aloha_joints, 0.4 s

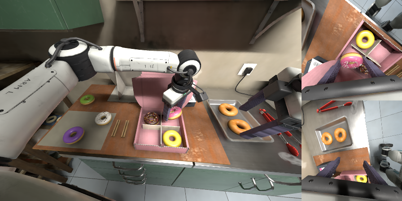R joints 121 57 -101 120 -79 86 -20, 432 -225 209, 25 5 -97, -96 16 -24, 93. L joints 100 11 -96 87 -89 86 -49, 494 8 112, 16 3 -99, -82 56 -11, 88. Torso joints 376. Base. Head 16 42. Camera 150 23 482, 72 20 -67, 27 -96 0
[1.746, 0.199, -1.678, 1.514, -1.558, 1.499, -0.853, 0.69, 2.119, 1.000, -1.761, 2.088, -1.385, 1.500, -0.342, 0.73, 0.376, 0.000, 0.000, 0.000, 0.275, 0.732]

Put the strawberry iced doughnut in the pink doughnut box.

[1.685, 0.190, -1.719, 1.489, -1.613, 1.442, -0.861, 0.67, 2.119, 1.000, -1.761, 2.088, -1.385, 1.500, -0.342, 0.73, 0.376, 0.000, 0.000, 0.000, 0.273, 0.733]
